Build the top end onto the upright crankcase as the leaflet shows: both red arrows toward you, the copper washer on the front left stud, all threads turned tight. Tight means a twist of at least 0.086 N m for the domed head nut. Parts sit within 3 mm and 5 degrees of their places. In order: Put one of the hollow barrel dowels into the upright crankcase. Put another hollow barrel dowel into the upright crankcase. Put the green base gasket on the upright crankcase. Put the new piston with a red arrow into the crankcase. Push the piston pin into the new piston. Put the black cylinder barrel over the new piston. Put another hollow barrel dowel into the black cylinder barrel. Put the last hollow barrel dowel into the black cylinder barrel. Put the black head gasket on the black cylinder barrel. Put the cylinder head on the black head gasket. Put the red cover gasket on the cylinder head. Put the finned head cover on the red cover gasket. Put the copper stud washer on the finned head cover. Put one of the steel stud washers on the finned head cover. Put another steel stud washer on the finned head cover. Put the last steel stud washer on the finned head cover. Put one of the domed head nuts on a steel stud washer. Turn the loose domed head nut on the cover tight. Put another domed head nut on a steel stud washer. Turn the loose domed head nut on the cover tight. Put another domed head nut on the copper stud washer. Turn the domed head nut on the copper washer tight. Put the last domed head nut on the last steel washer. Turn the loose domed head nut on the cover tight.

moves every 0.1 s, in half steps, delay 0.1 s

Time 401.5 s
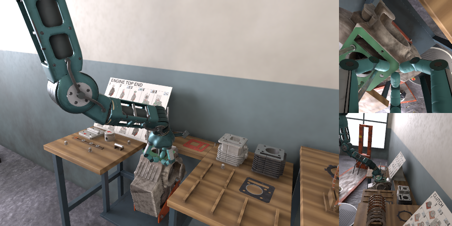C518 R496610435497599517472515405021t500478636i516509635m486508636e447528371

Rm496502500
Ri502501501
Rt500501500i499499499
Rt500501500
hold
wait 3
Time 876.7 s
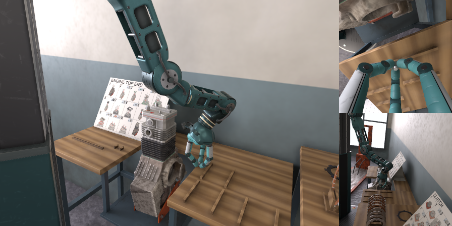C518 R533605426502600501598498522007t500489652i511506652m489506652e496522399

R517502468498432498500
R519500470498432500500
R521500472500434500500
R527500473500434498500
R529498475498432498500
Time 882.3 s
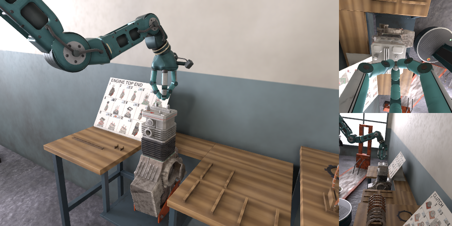C518 R496546442500600500417500444007t500489652i511506652m489506651e439508388

Ri492493495m509493495
Ri492493495m509493494
Ri492493495m509493494
Ri492493495m509493494
Ri492493495m509493495
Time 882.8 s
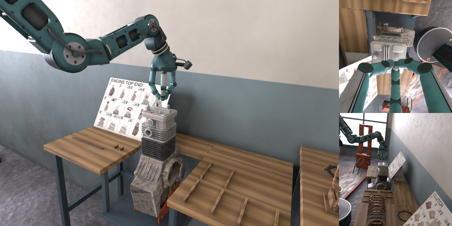C518 R496547443499600500417499444007t500489652i511506652m489506651e437508387

Ri492493495m509493495
Ri492493495m509493495
Ri492493495m509493494
Ri492493495m509493494
Ri492493495m509493494 B500500500
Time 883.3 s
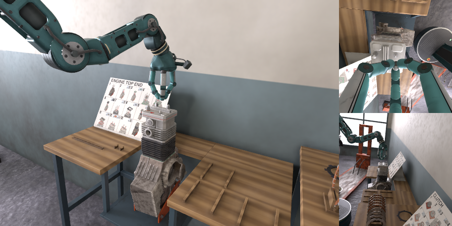C518 R496547443500600500417500444007t500489652i511506652m489506652e438508387

R498506500i492493495m509493495
R496516500i492493495m509493495
R496528500500498500500i492493495m509493495
R496534502i492493495m509493494
R496530502i492493495m509493494
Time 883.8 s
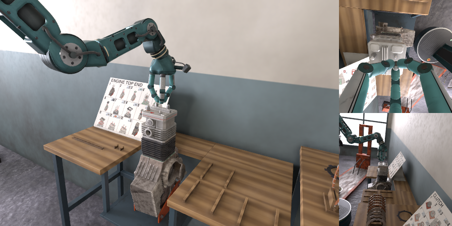C518 R495551443500600500418500443007t500489652i511506652m489506652e437509387

R496522500i492493495m509493494
R498512500i492493495m509493495
Ri492493495m509493495
Ri492493495m509493495
Ri492493496m509493495
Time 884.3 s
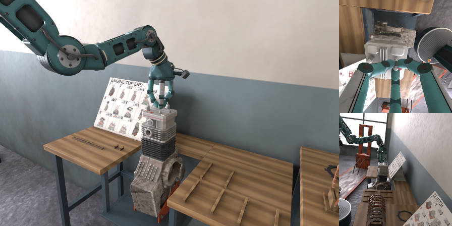C518 R495555443500600500418500443007t500489652i511506652m489506652e436510386

Ri492493495m509493494
R500502500i492493495m509493494
R500504500i492493495m509493495
R500510500i492493495m509493495
R500514500500498498500i492493495m509493495
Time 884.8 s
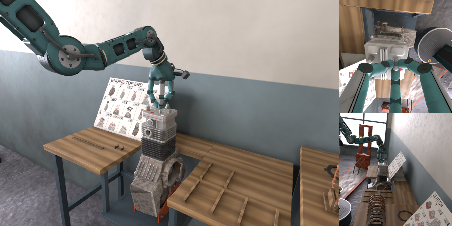C518 R495555443500600500418500443007t500489652i511506652m489506652e436510386

R502514500i492493495m509493494
R502512500i492493495m509493494
R500508500i492493495m509493494
R500506500i492493495m509493495
R500504500i492493495m509493495
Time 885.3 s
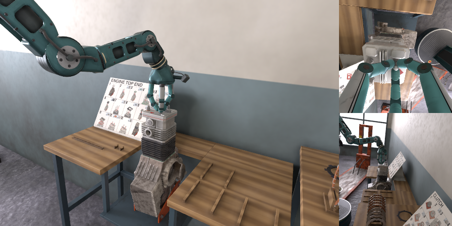C518 R495558443501600500418500442007t500489652i511506652m489506652e435510385

Ri492493495m509493495
Ri492493495m509493494
Ri492493495m509493494
Ri491493495m510493494
R500500500500514500500t500509495i489492493m511492493
R500498498500534500500i489492493m512492493
R498498498500564500500t500510495i489492493m512492493
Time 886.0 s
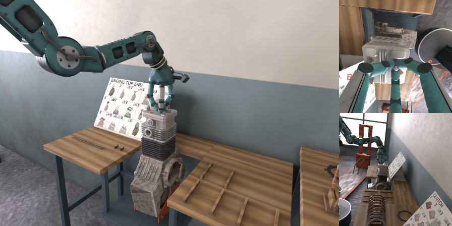C518 R495558443501600500416501445007t500489652i511506652m489506651e435510386

R498498500500592500500i489492493m512492493
R498498500500610500500i489492494m512492493
R498498500500614500500i489492494m511492493
R498498500504614498500i489492494m512492493
R498498500506614496500i489492493m512492493
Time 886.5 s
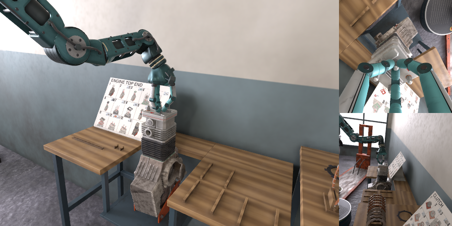C518 R495558443500600500402500522007t500489652i510506652m489506652e437503395

R498498500512616496500i489492493m512492493
R498496500516614494500i489492493m512492493
R498496500520614496500i489492493m512492493
R498496500524614497500i489492493m512492493
R498496500526614499500i489492494m512492493
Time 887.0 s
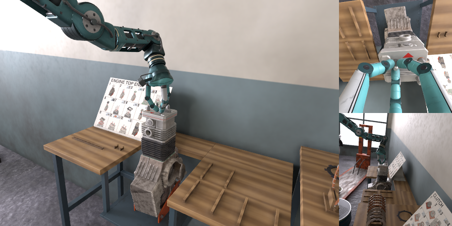C518 R495558443508599508468495595007t500489652i510506652m489506652e444488404

R498496500526612503500i489492493m512491492
R500496500524612509500i489492493m512491492
R502496502522612515500i489492493m512491492
R502496502518612518500i489492493m513491492
R502496502516612520500i489492493m512491492
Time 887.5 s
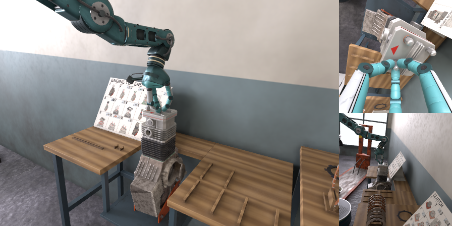C518 R494558443516597516563478574007t500489652i510506652m489506652e451484401

R504496502514612522500i489492493m512491492
R504498502511612524500i489492493m512491492
R504498502505614524500i489492492m512492492
R504498502501614522500t500509495i489492492m512492492
R504500502496614520500i489492493m512492493
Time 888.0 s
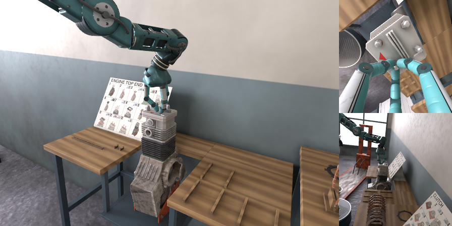C518 R494558443510599510598491483007t500489652i511506652m490506652e455487393

R504500502494614518500i489492493m511492493
R504500500494614512500t500510495i489492493m511492493
R502500500498614506500i489492493m512492493
R500500500500614502500i490492494m512492493
R500500498500614500500i490492494m512491493
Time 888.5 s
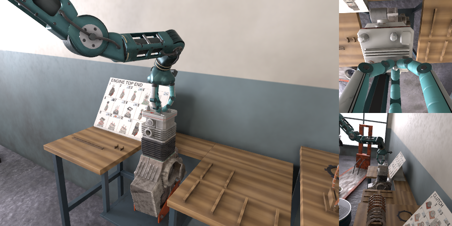C518 R495558443501600500537499407007t500489652i510506652m489506652e449500386

R500500498502616500500i489492493m512491492
R500500498502614500500i489492493m512491492
R500500500502582500500i489492493m512491492
R500500500500538498500i490492494m512491493
Ri489492493m512491493
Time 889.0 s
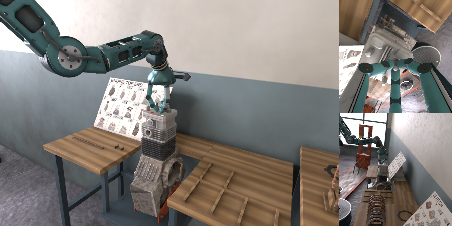C518 R495558443500600500446500416007t500489652i510506652m489506652e438510383

Ri489492493m512491493
Rt500509496i490493494m511492493
R500498500500498502500t500504498i496497497m505496497
R500498498500496502500t500499500i501500500m499500500
R500498498500464500500
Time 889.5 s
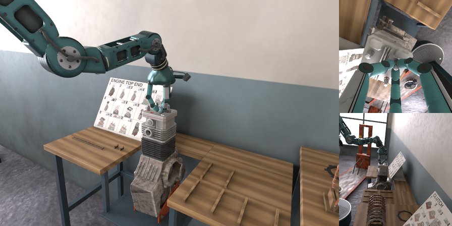C518 R495558443500600500443500418008t500489652i511506652m489506652e437510383

R500498498498420500500t500499500i501501500m499501500
R500498500498392500500t500498500i502501500m498501500
R500498500500386502500
R500498500502384500500t500499499
R502498500502384498500
